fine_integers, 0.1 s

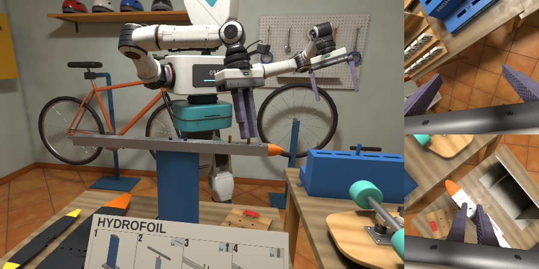R 606 -155 416, 30 4 -95, 11 -99 -1, 18. L 458 392 480, 34 8 -94, -80 -50 -33, 128. Base. Camera 1102 -547 588, -86 44 -27, 46 89 1
60606,-15473,41595,-30776,-1678,-4807,1778,45753,39225,48045,-25031,14191,-3831,12800,0,0,0

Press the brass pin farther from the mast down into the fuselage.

60521,-15402,43125,-31104,-41,-3324,1778,45757,39234,48035,-25033,14193,-3832,12800,13,-2,1
